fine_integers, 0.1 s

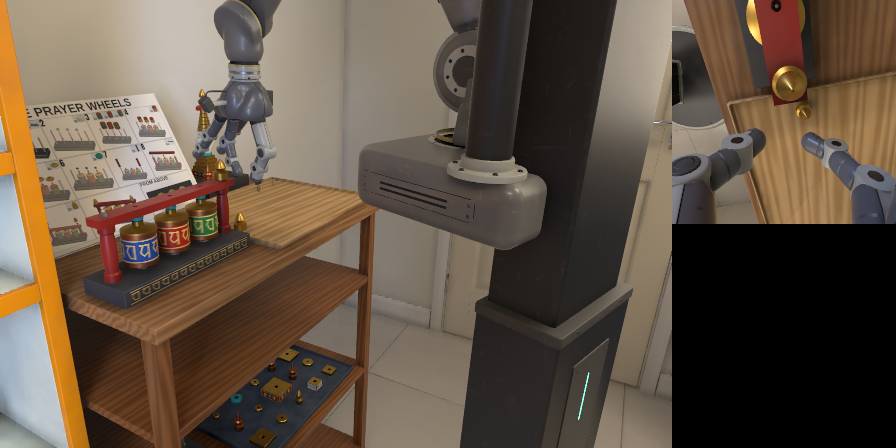R 491 147 149, 5 0 -100, 99 12 5, 36, tips 0 -31 176, 30 125 157, 0 28 178, -30 125 157. Base. Camera -381 669 396, 71 -62 -34, -65 -76 2
49135,14736,14910,20624,23214,489,3562,0,-3058,17566,3034,12490,15685,0,2834,17808,-3034,12501,15659,0,0,0

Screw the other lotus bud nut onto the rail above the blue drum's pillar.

50612,14477,12799,16681,26310,685,3527,0,-3072,17561,3034,12490,15704,0,2845,17802,-3034,12553,15589,0,1,0
